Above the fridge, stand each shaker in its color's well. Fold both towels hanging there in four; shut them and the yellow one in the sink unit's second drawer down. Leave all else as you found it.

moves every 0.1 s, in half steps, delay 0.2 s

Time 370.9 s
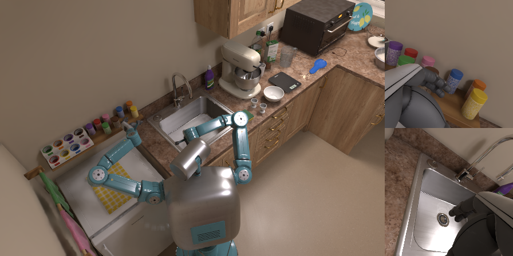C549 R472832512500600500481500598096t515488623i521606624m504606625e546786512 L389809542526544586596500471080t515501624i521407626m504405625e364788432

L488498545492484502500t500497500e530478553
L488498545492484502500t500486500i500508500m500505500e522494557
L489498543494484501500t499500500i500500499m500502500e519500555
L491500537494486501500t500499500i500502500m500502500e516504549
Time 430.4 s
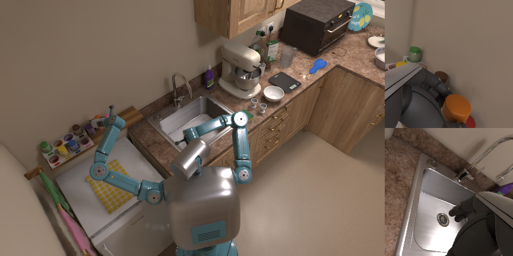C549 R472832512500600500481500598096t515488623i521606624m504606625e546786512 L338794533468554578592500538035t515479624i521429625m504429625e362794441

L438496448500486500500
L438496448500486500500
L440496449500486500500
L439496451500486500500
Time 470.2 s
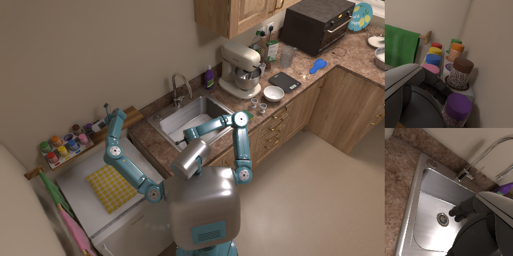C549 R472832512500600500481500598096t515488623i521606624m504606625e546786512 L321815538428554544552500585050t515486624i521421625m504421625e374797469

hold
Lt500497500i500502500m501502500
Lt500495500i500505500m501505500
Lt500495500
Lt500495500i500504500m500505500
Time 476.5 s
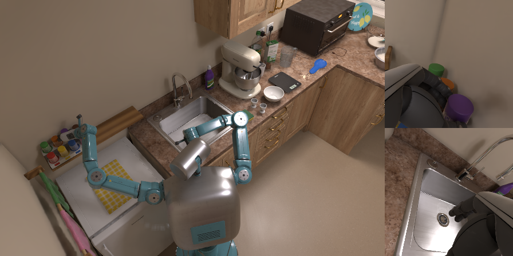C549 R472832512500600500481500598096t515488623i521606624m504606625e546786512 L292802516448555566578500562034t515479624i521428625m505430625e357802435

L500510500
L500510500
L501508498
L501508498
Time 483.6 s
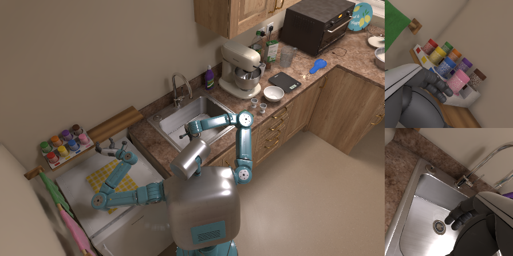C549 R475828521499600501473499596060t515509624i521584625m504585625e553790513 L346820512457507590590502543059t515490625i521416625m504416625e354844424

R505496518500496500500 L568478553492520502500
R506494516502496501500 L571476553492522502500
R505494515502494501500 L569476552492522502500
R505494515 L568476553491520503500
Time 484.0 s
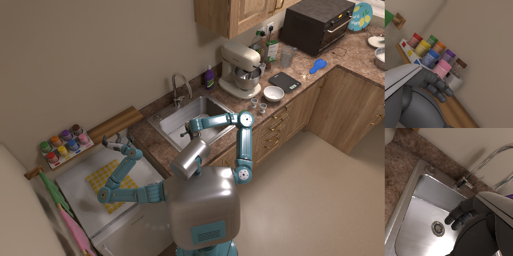C549 R476827524499600501471499596060t515509624i521584625m504585625e555790514 L358817521467512594595506532059t515490625i521416625m504416625e357852438

R505494518500496500500 L570476554491520503500e527492577
R505494515501496498500 L568476553492520502500e528486571
R505494515500496500500 L568476553492522502500e530486567
R504494517502496501500 L568478553491522503500e533486567
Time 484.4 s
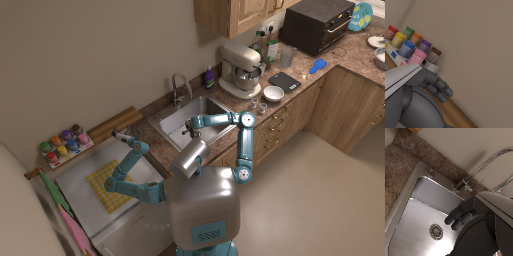C549 R477826528499600502467498594060t515509624i521584625m504585625e557791514 L374812533481518597598509517059t515490625i521416625m504416625e363853456

R505494518502494501500 L568478553491520503500e535482563
R506494516 L566478552491520503500e537480557
R505494515500496500500 L560482539488520504500e530478546
R505496515500496500500 L553490525484520506500e522478533
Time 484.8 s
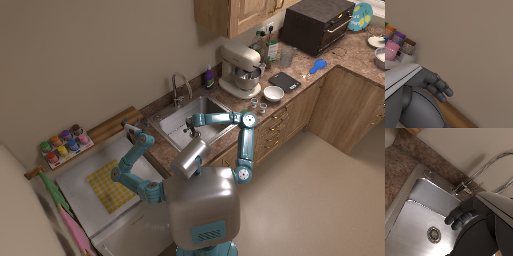C549 R478825531499600502464497593060t515509624i521584625m504585625e559792514 L389807544495524597599512502059t515490625i521416625m504416625e370850471

R505494515500496500500 L543498507479518510500
R505492515502496501500 L538504493475516513500
R505494515502494501500 L535506487472516513500
R505496518 L536506488472516513500e495458504
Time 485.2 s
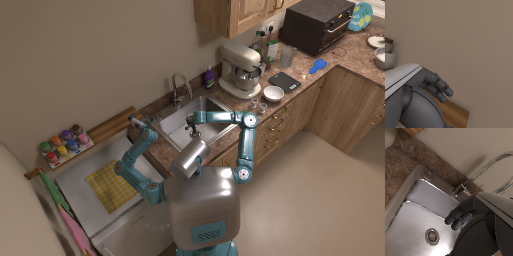C549 R479824534499600502461497592060t515509624i521584625m504585625e560793514 L400806548506537593598517486059t515490625i521416625m504416625e375845478

R505494518500496500500 L535506489472516513500e478432490
R503494514500496500500 L529506488475516513500e475430484
R502498508 L517504492483510508500e486456489
hold
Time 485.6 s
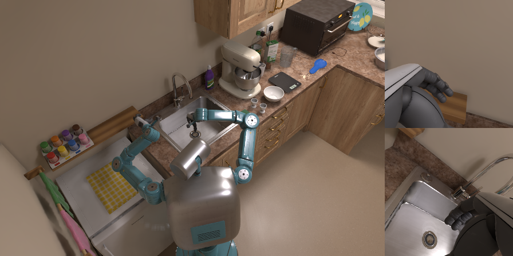C549 R480822538498600503458497591060t515509624i521584625m504585625e562794514 L408808545511556582593523471059t515490625i521416625m504416625e374836479

hold
hold
R501498503 L507500497494502501500e497490501
R503496507500498500500 L513502494490506505500e497476498
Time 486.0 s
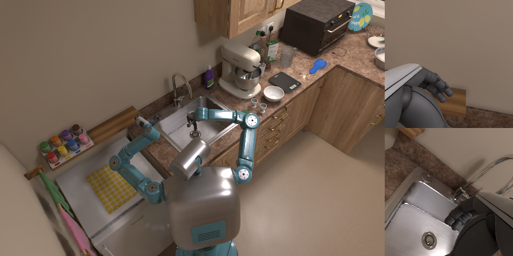C549 R480822539498600503458497591060t515509624i521584625m504585625e562795514 L409808544512560579591524467059t515490625i521416625m504416625e372830478

R503496509500496500500 L524504492482510510500e497464498
R504494512502496501500 L530506491478514512500e500452496
R505494515502496501500 L534506488475516513500e504450498
R506494516500496500500 L532506487474516511500e507454500
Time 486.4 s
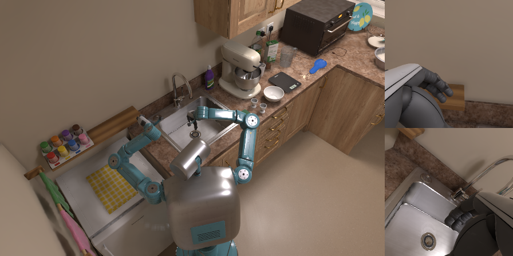C549 R481821540498600503456497590060t515509624i521584625m504585625e563795514 L413810543513568572588525460059t515490625i521416625m504416625e372825478

R505496515501496498500 L534506488472516513500e512454503
R505494515503496499500 L534506491472514513500e516456505
R505494515502496501500 L535506489474514511500e519460507
R505496515500496500500 L535508489475516513500e520460506
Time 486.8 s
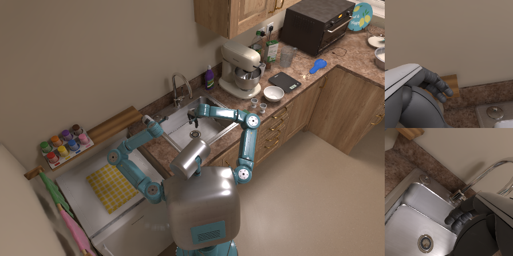C549 R482820544498600504453496588060t515509624i521584625m504585625e564796515 L420811540513582556580524446059t515490625i521416625m504416625e374815478

R505496515500496500500 L535508489474516514500e521466509
R505494515500496500500 L534506491474516511500e525464509
R507494514500496500500e504496498 L535506489474516511500e526464507
R505496515502496501500e504504500 L535508489475514513500e528468508
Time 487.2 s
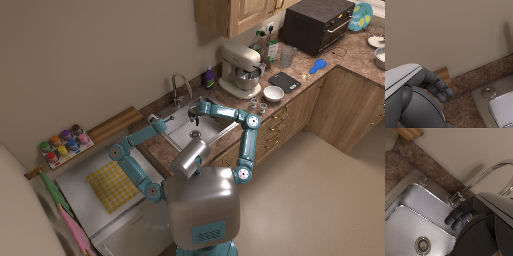C549 R483819547498600504451495587060t515509624i521584625m504585625e565797515 L428813537510592538571520433059t515490625i521416625m504416625e378807479

R505496518502496501500 L534512491474514514500e531470511
R504492517500496500500 L536508492475516513500e532468509
R505492510500496500500 L534506488476514511500e530468505
R503496509502496501500 L528506490480512509500e528468501
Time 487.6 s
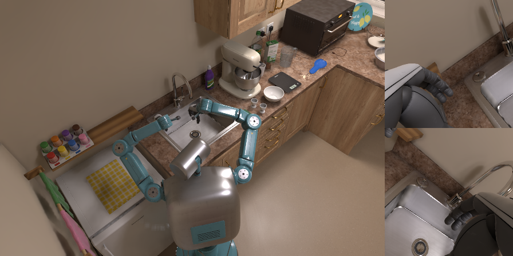C549 R484818550497600504448495585060t515509624i521584625m504585625e565797515 L435816534503598518562513422059t515490625i521416625m504416625e384800481

R503500509 L519506496486508507500e519478500
R500498507500498500500 L513504499490506505500e514480497
Le506492499
R500500500 L501500498
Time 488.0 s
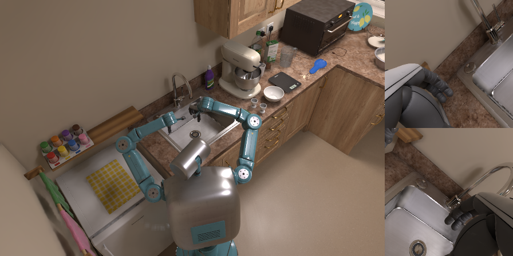C549 R485817552497600505446494584060t515509624i521584625m504585625e566797515 L440817532498600505555506417059t515490625i521416625m504416625e390793482

hold
hold
L500498500
R499490497e497498501 L501490498e502502504
R499472497e494488498 L502474497e505492503
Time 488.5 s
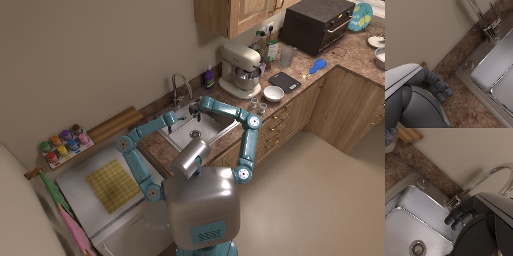C549 R485817552497600505446495584060t515509624i521584625m504585625e566797515 L440817531497600504554505416059t515490625i521416625m504416625e391792482

R500456496502500501500e492474495 L500458496502500501500e507474497
R502446497e492464490 L500446496e507462490
R501450498e492464490 L500450500e508464491
R499460502e491468492 L499460502e506470494
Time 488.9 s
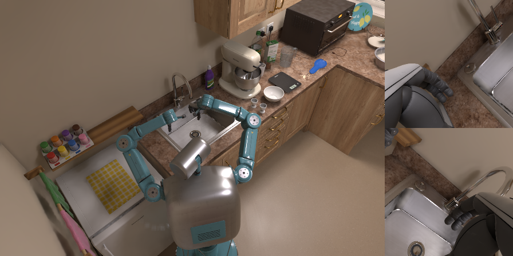C549 R485811552497600505446494584060t515509624i521584625m504585625e565794514 L441811531497600505554505416059t515490625i521416625m504416625e392790482

R499460502e494464491 L499460502e504468493
R500456500e493460488 L500456500e505464492
R500462500e494464491 L500462500e507468493
R501472503e495472492 L501470503e503474495
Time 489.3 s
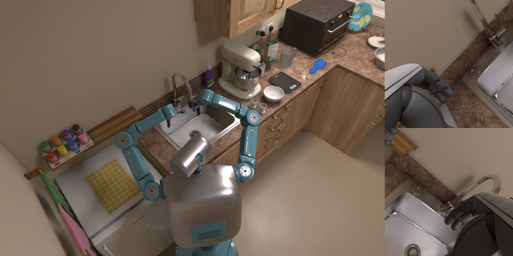C549 R485801552497600505446494584060t515509624i521584625m504585625e563787512 L440801531497600505554506416059t515490625i521416625m504416625e394782480

R500470504e494470494 L500470504e505474496
R499472502e495470492 L499472502e503472495
R499486502500500500500e498480496 L499486502498500499500e500482496
R501500503498500499500e500496500
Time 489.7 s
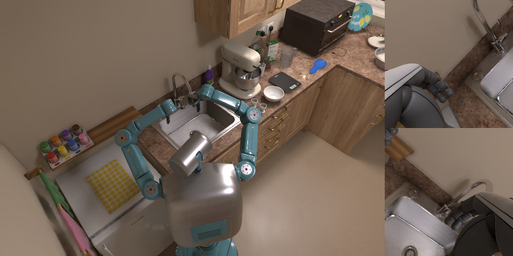C549 R485794552497600505446494584060t515509624i521584625m504585625e562780510 L441794531497600505554506416059t515490625i521416625m504416625e395776479

hold
hold
hold
hold
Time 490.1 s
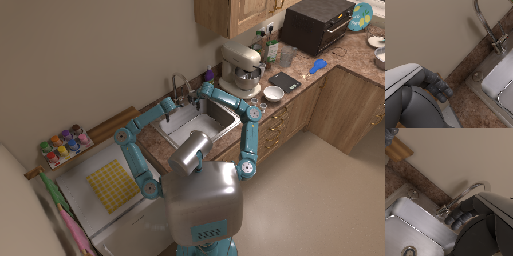C549 R485792552497600504446495584060t515509624i521584625m504585625e562777510 L440792531497600504554505416059t515490625i521416625m504416625e395773478

B500500502
B500500507
B500500514
B501501521
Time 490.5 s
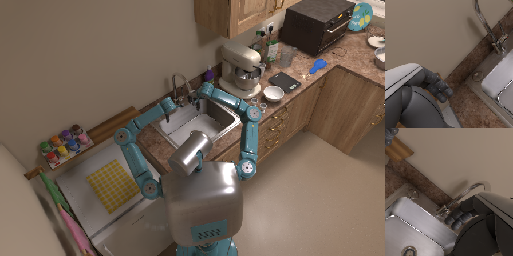C549 R485792552497600504446495584060t515509624i521584625m504585625e562777510 L440792531497600504554505416059t515490625i521416625m504416625e395773478

B501501527
B501501533
L500500500 B501501539
B501501545
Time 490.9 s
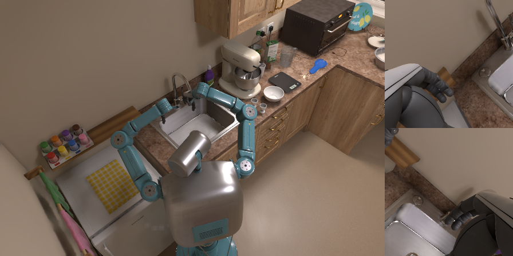C549 R476792552497600504441495580060t515509624i521584625m504585625e555777514 L433792528497600504559505420059t515490625i521416625m504416625e390773472

B501501550
B501501555
B502501559
B502501564
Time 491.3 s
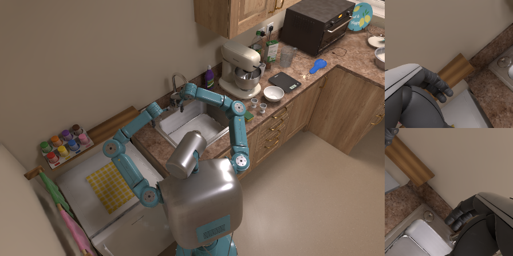C549 R456792549497600504430495571060t515509624i521584625m504585625e540777522 L417792519497600503570505429059t515490625i521416625m504416625e383773458

B502502568
B502502571
B502502574
R500500500 B502502577
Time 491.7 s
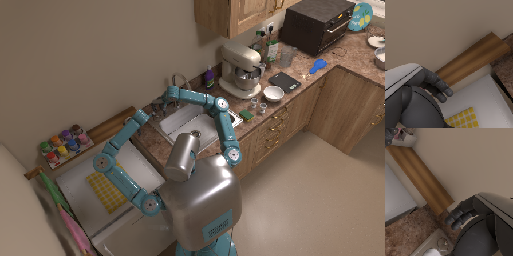C549 R429792540496600503417495556060t515509624i521584625m504585625e516777531 L396792503496600503583505444059t515490625i521416625m504416625e375773436

B502502579
B502502581
B502502582
B502502582
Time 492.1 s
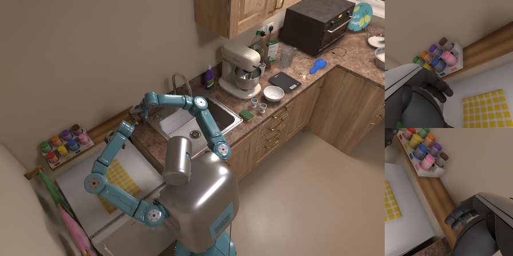C549 R399792522495600502406495535060t515509624i521584625m504585625e486777534 L376792478496600502594505465059t515490625i521416625m504416625e371773408

B502502581
B502502581
B502502580
B502502578
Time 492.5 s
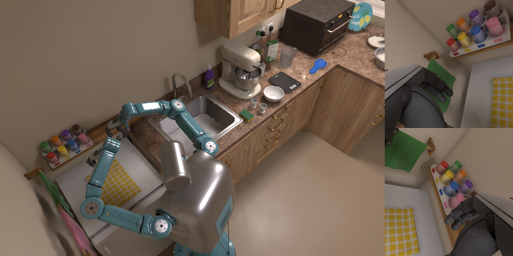C549 R373792495495600501401495510060t515509624i521584625m504585625e454777529 L362792447495600500599505490059t515490625i521416625m504416625e375773378

B502502576
B501501574
B501501571
B502502567
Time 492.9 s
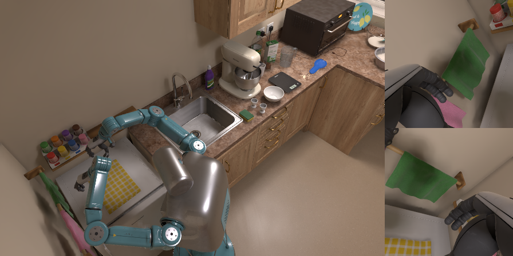C549 R355792464495600499401495485060t515509624i521584625m504585625e425777517 L356792415495600499599505515059t515490625i521416625m504416625e386773351

B502502562
B502501558
B501501554
B501501549
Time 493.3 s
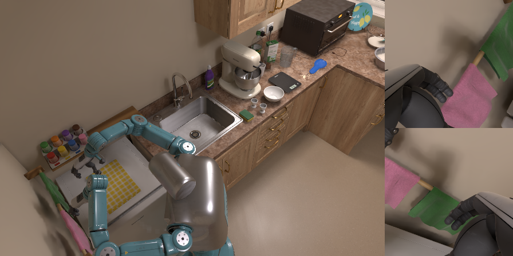C549 R346792435495600498407495465060t515509624i521584625m504585625e404777501 L358792387496600498593505535059t515490625i521416625m504416625e400773331

B501501543
B501501537
B501501531
B501501525
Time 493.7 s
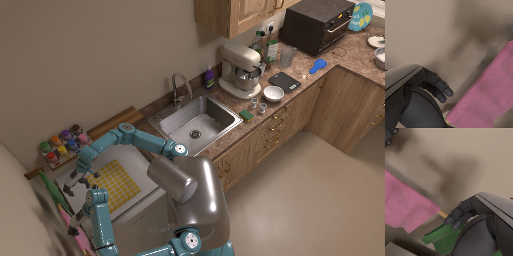C549 R344792412495600498413495451060t515509624i521584625m504585625e391777487 L363792367496600498587505549059t515490625i521416625m504416625e413773318

B501500518
B500500512
B500500506
hold
